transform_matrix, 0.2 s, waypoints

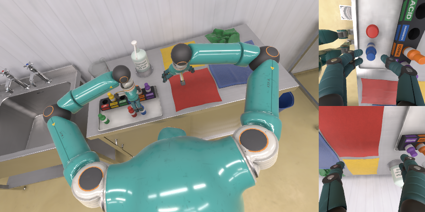R 460 -119 1079, 43 1 -90, 0 100 1, 126, tips 0 -75 146, 12 74 147, -12 74 147. L 404 115 1000, 0 0 -100, 100 1 0, 41, tips 0 30 146, 12 -29 146, -12 -29 147. Base. Camera -56 -32 1665, 53 5 -85, -18 -97 -18
right matrix: -0.904 0.000 0.428 0.460 0.002 1.000 0.005 -0.119 -0.428 0.005 -0.904 1.079; gripper: 0.126; thumb: 0.000 -0.075 0.146; index: 0.012 0.074 0.147; middle: -0.012 0.074 0.147
left matrix: -0.005 1.000 0.004 0.404 1.000 0.005 -0.003 0.115 -0.003 0.004 -1.000 1.000; gripper: 0.041; thumb: 0.000 0.030 0.146; index: 0.012 -0.029 0.146; middle: -0.012 -0.029 0.147
base: 0.000 0.000 0.000

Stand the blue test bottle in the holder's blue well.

right matrix: -0.898 -0.002 0.441 0.460 0.000 1.000 0.003 -0.119 -0.441 0.003 -0.898 1.079
left matrix: -0.003 1.000 0.007 0.404 1.000 0.003 -0.007 0.115 -0.007 0.007 -1.000 0.988; thumb: 0.000 0.030 0.145; middle: -0.012 -0.028 0.147
base: -0.001 0.000 0.000
